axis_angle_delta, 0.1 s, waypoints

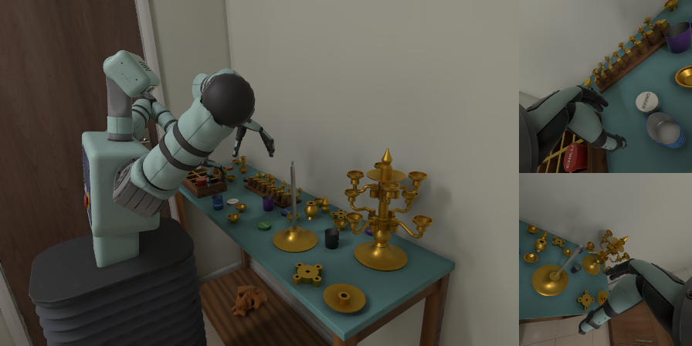R 360 -195 334, 0 -1 -100, 82 -57 1, 81, tips 13 -10 103, 18 89 104, 3 90 105. L 425 266 93, 0 0 -100, -96 -27 0, 59, tips 12 -3 104, 18 -76 105, 3 -75 105. Base. Camera -51 -950 580, 46 82 -33, 86 -51 -6

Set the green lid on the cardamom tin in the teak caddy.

right position: -0.1 0.1 0.0; rotation: 0.30 -0.17 0.94 0.9; thumb: 0.0 0.0 0.0
left position: 0.6 -5.3 -0.5; rotation: -0.06 0.00 -1.00 8.5; gripper: 6.0; thumb: 0.0 0.0 0.0; index: 0.0 0.0 0.0; middle: 0.0 0.0 0.0
base: 0.0 0.0 0.0
